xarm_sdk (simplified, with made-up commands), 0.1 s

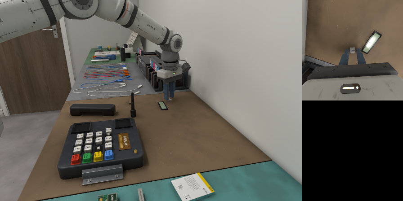R 772 155 25, 0 0 -100, -95 -30 0, 24. Base. Camera 370 -506 339, 39 83 -40, 90 -43 0
arm.set_servo_cartesian([772.2, 154.8, 25.2, -179.8, 0.1, -72.4])
arm.set_gripper_position(185)
base.move(0.0, 0.0, 0.0)

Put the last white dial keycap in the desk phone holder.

arm.set_servo_cartesian([772.3, 153.9, 18.8, -179.7, 0.1, -72.4])
base.move(0.1, 0.0, 0.0)
